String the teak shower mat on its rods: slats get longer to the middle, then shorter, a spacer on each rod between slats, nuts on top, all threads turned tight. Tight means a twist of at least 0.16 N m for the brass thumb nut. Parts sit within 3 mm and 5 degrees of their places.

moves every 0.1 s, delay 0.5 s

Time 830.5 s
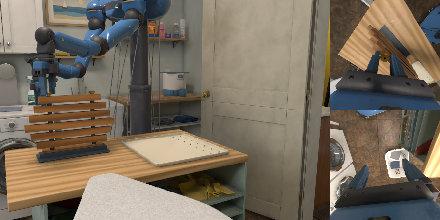C509 R326563663500600500562500422094e360517734 L379537559500600500535500593032e416484629

L500500500500468500500
L500499500500489500500
hold
L500500501500500500468
hold
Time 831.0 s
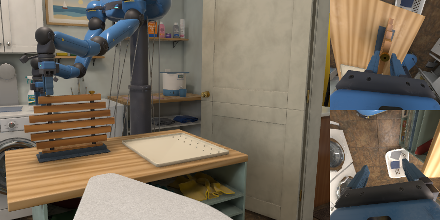C509 R326563663500600500562500422094e360517734 L379537559500600500438500578032e417484629

hold
hold
hold
hold
L500499500500504500500
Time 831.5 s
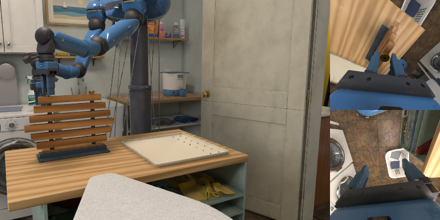C509 R326563663500600500562500422094e360517734 L379537559500600500424500565032e416484629

L500499500500523500500
L500499500500544500500
L500499500500553500500
L500499500500555500500
L500499500500555500500
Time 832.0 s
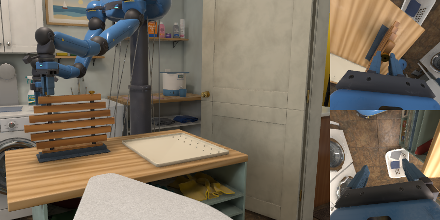C509 R326563663500600500562500422094e360517734 L379537559500600500425500566025e416484629

L500499500500555500500
L500499501500554500500
L500499501500555500500
L500499500500555500500
L500499500500555500500
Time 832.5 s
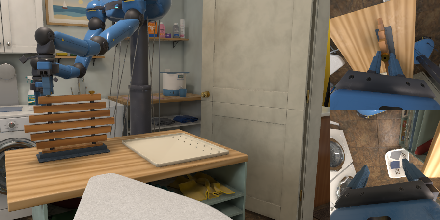C509 R326563663500600500562500422094e360517734 L379537559500600500501500600025e416484629

L500499501500555500500
L500499501500555500500
L500499501500554500500
L500499501500554500500
L501499500500555500500
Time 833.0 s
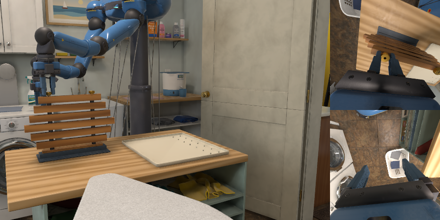C509 R326563662500600500562500422094e360517734 L379537559500600500587500550025e416484629

L501499500500555500500
L500499501500555500500
L500499501500555500500
L500499501500555500500
L501499501500555500500
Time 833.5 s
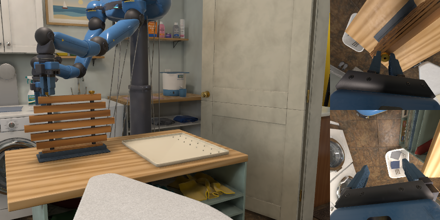C509 R326563662500600500562500422094e360517734 L379537559500600500587500450025e416484630

L501499501500555500500
L501499500500554500500
L500499500500554500500
L500499501500555500500
L500499501500555500500
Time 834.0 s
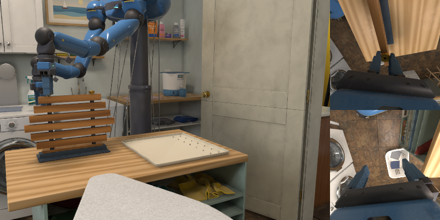C509 R326563662500600500562500422094e360517734 L379537559500600500500500400025e416484629

L500499500500555500500
L500499500500555500500
L500499501500551500500
L500499501499531500500
L500499500500511500500
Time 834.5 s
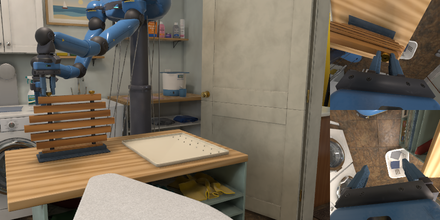C509 R326563663500600500562500422094e360517734 L379537559500600500414500450025e417484629

L500499500500502500500
hold
hold
hold
hold
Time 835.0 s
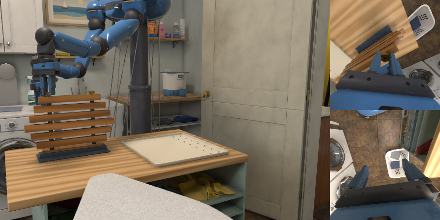C509 R326563662500600500562500422094e360517734 L379537559500600500404500527025e417484630

hold
L500499500500500500510
L500499500500500500507
hold
hold
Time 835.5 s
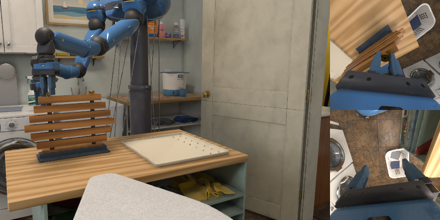C509 R326563663500600500562500422094e360517734 L379537559500600500404500527025e416484629

hold
hold
L501500501500489500500
L501500501500467500500
L500500500500452500500
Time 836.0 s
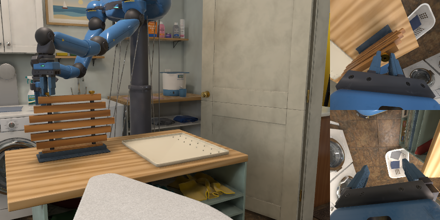C509 R326563663500600500562500422094e360517734 L379537559500600500404500527031e416484629

L500500500500446500500
L500500501500445500500
L500500501500445500500
L500499500500445500500
L501499500500446500500
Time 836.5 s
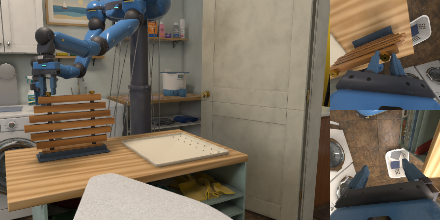C509 R326563663500600500562500422094e360517734 L379537559500600500400500495032e417484629

L501500500500446500500
L500500500500445500500
L500499500500445500500
L500499501500445500500
L500500501500445500500
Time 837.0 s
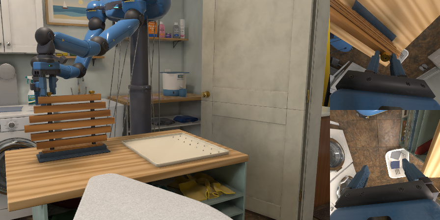C509 R326563663500600500562500422094e360517734 L379537559500600500454500411032e416484629

L500500500500446501500
L500499500500446501500
L501500500500445500500
L500500501500445500500
L500499501500445500500
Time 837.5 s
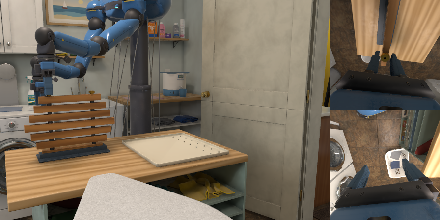C509 R326563663500600500562500422094e360517734 L379537559500600500554500416032e416484629

L500499500500445500500
L500500500500446500500
L500500500500446501500
L500499500500445501500
L501499500500445500500
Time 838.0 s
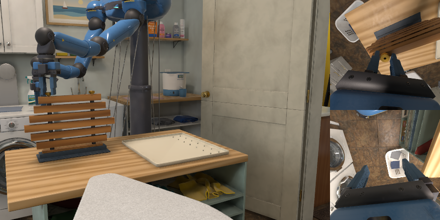C509 R326563663500600500562500422094e360517734 L379537559500600500600500504032e416484630

L501500501500446500500
L500500501500446500500
L500500500500445500500
L500499500500445500500
L500499500500445500500
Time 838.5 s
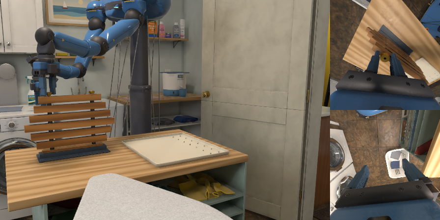C509 R326563663500600500562500422094e360517734 L379537559500600500547500588032e417484629

L500499500500456500500
L500500500500477500500
hold
hold
L500499501499501500468
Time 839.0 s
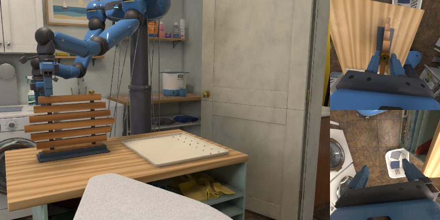C509 R326563663500600500562500422094e360517734 L379537559500600500447500585032e416484629

hold
L500500500500500500500
hold
hold
hold
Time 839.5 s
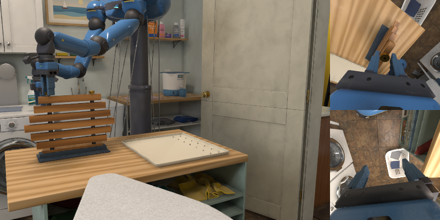C509 R326563663500600500562500422094e360517734 L379537559500600500424500565032e416483629

L500499501500511500500
L500499501500532500500
L500500501500548500500
L501499500500554500500
L501499500500555500500
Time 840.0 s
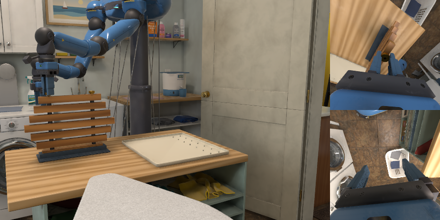C509 R326563663500600500562500422094e360517734 L379537559500600500424500565023e416484629

L500500500500555500500
L500500501500555500500
L500500501500555500500
L500500500500555500500
L501499500500555500500
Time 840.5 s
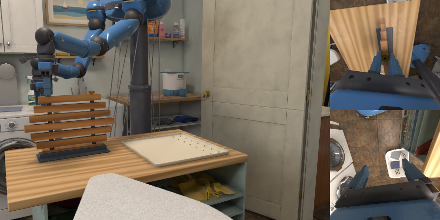C509 R326563663500600500562500422094e360517734 L379537559500600500488500599023e416484629

L500499500500554500500
L500500500500554500500
L500500501500555500500
L500500501500555500500
L500500500500555500500
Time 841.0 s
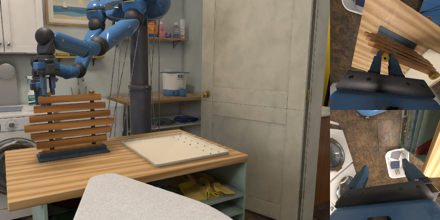C509 R326563663500600500562500422094e360517734 L379537559500600500580500560023e417484629

L500499500500555500500
L500499500500555500500
L500499500500555500500
L500500501499555500500
L500500501499555500500
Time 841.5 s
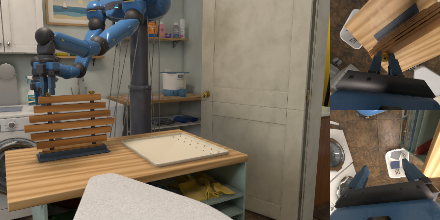C509 R326563663500600500562500422094e360517734 L379537559500600500592500461023e416484629

L500500500500554500500
L500500500500555500500
L500499500500555500500
L500499500500555500500
L500500500500555500500
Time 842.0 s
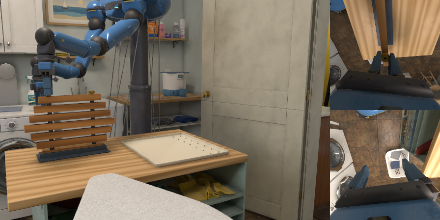C509 R326563663500600500562500422094e360517734 L379537559500600500513500401023e416484629

L500500501500554500500
L500500501500555500500
L500499500500555500500
L501499500500544500500
L501499500500522500500
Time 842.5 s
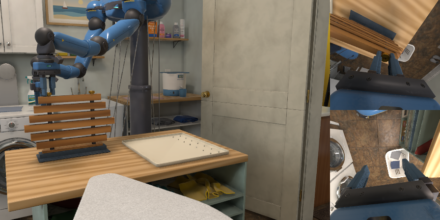C509 R326563662500600500562500422094e360517734 L379537559500600500421500439023e416484629

L500499501500506500500
L500499501
hold
hold
hold
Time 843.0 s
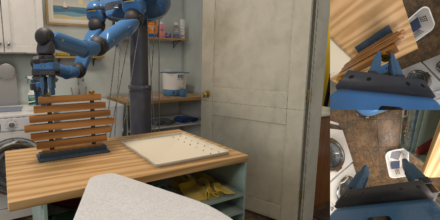C509 R326563663500600500562500422094e360517734 L379537559500600500403500525023e416484629

L500499500500500500510
L500499500500500500509
hold
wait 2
L501500501
L501500501500498500500
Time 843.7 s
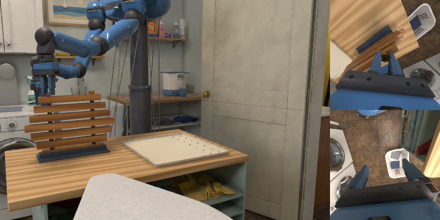C509 R326563662500600500562500422094e360517734 L379537559500600500404500527023e416484629

L501500500500479500500
L500500500500458500500
L500500500500447500500
L500499500500445500500
L500499500500446500500
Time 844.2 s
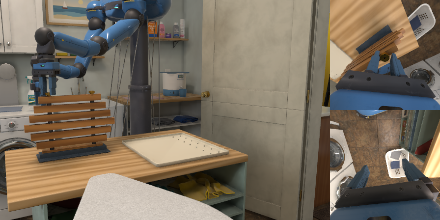C509 R326563663500600500562500422094e360517734 L379537559500600500404500527032e416484629

L500499501500446500500
L500500501500445500500
L500500500500445500500
L500500500500445500500
L500499500500445500500
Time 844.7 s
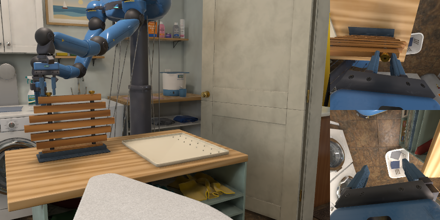C509 R326563663500600500562500422094e360517734 L379537559500600500411500455032e416484629

L500499501500446500500
L500499501500445500500
L501500500500445500500
L501500500500445500500
L500500500500445500500
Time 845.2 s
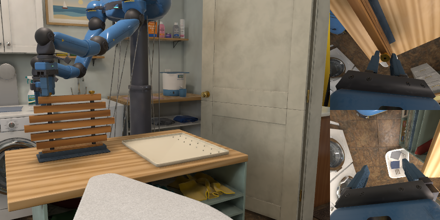C509 R326563663500600500562500422094e360517734 L379537559500600500494500400032e416484629

L500500501500445500500
L500499500500446500500
L500499500500446500500
L500499500500445500500
L500500501500445500500
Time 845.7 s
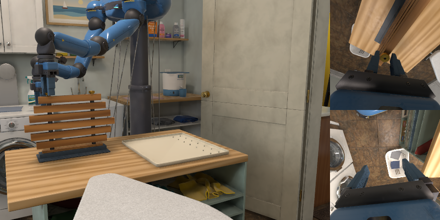C509 R326563663500600500562500422094e360517734 L379537559500600500583500445032e416484629

L500499500499445500500
L500499500499445500500
L500500501500446501500
L501500501500446501500
L501500500500445500500
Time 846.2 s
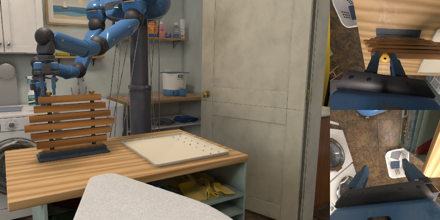C509 R326563663500600500562500422094e360517734 L379537559500600500590500544032e416483629

L500500500500445500500
L500500500500445500500
L500500500500448500500
L500499500500466500500
hold
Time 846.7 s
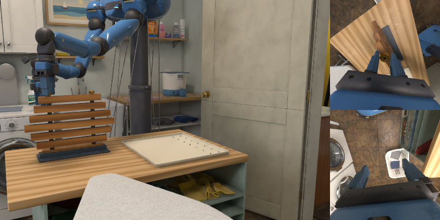C509 R326563663500600500562500422094e360517734 L379537559500600500507500600032e417484630

L500499501500498500500
L500500501500500500468
hold
hold
hold
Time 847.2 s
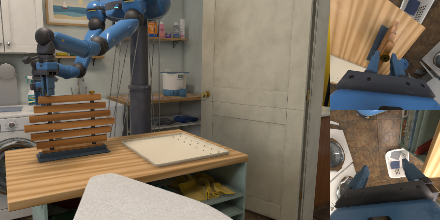C509 R326563663500600500562500422094e360517734 L379537559500600500425500567032e416484629

hold
L500499500
L500499500500502500500
L500499500500521500500
L500499500500543500500
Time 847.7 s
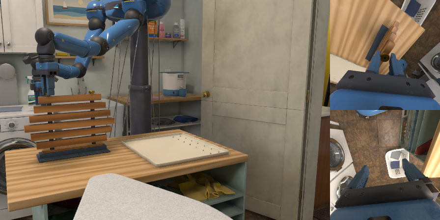C509 R326563663500600500562500422094e360517734 L379537559500600500424500565025e416484629

L500499500500552500500
L500499500500554500500
L500499500500555500500
L500499501500555500500
L500499501500555500500
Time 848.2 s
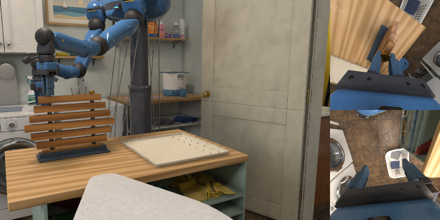C509 R326563663500600500562500422094e360517734 L379537559500600500434500575025e416484629

L500499500500555500500
L500499500500554500500
L500499501500554500500
L500499501500555500500
L500499500500555500500
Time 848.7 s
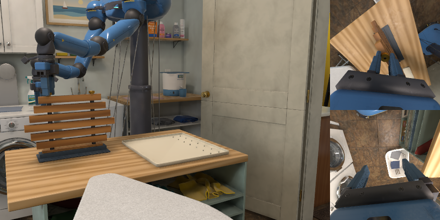C509 R326563663500600500562500422094e360517734 L379537559500600500530500596025e416484629

L500499500500555500500
L500499501500555500500
L500499501500555500500
L500499501500555500500
L501499501500555500500
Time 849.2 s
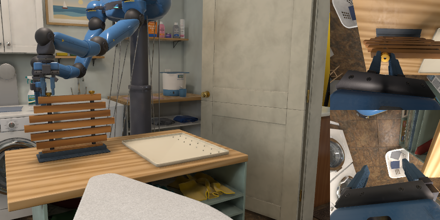C509 R326563662500600500562500422094e360517734 L379537559500600500597500523025e416484629

L501499501500554500500
L501499500500554500500
L500499500500555500500
L500499501500555500500
L500499501500555500500
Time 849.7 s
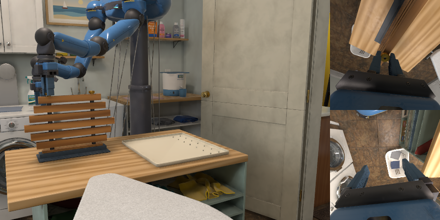C509 R326563662500600500562500422094e360517734 L379537559500600500568500427025e416484629

L500499501500555500500
L501499500500555500500
L501499500500555500500
L500499501500555500500
L500499501500555500500
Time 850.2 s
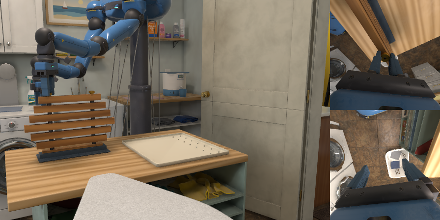C509 R326563663500600500562500422094e360517734 L379537559500600500472500404025e416484629

L500499500500552500500
L500499500500534500500
hold
hold
hold
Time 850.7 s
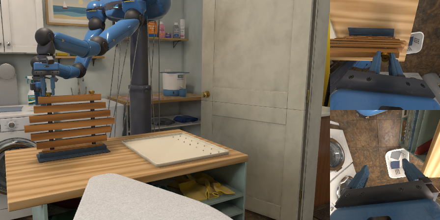C509 R326563663500600500562500422094e360517734 L379537559500600500403500477025e417484629

hold
hold
L500499501500500500510
L500499501500500500507
hold
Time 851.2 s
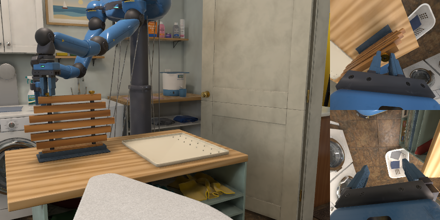C509 R326563663500600500562500422094e360517734 L379537559500600500404500527025e416484629

hold
L501500500500492500500
L501500500500472500500
L500500500500455500500
L500500500500448500500
L500499500500447500500
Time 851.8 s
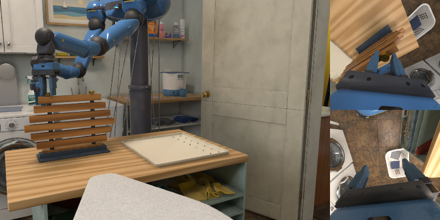C509 R326563662500600500562500422094e360517734 L379537559500600500404500527035e416484629

L500499501500448500500
L500499501500448500500
L500500501500448500500
L501500500500447500500
L501500500500447500500
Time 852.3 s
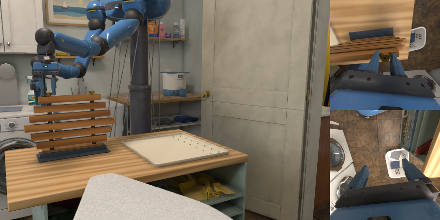C509 R326563663500600500562500422094e360517734 L379537559500600500405500469032e416484629

L500500500500448500500
L500500500500448500500
L500499500500447500500
L500499501500447500500
L500499501500448500500
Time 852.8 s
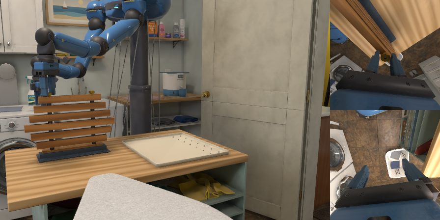C509 R326563663500600500562500422094e360517734 L379537559500600500475500403032e417484629

L500500500500448500500
L500500500500448501500
L501499500500447501500
L501499500500448500500
L500500501500448500500
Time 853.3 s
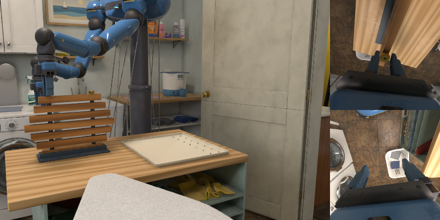C509 R326563663500600500562500422094e360517734 L379537559500600500568500427032e416484629

L500500501500448500500
L500500500500447500500
L500499500500447500500
L500499500500448500500
L500499500500448501500
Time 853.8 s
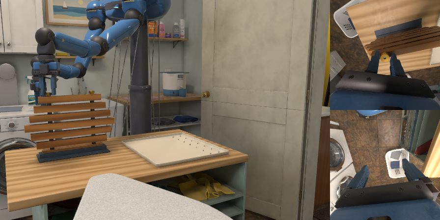C509 R326563663500600500562500422094e360517734 L379537559500600500599500517032e417484629

L500500500500448501500
L501500501500456500500
L500500501500476500500
hold
L500499500
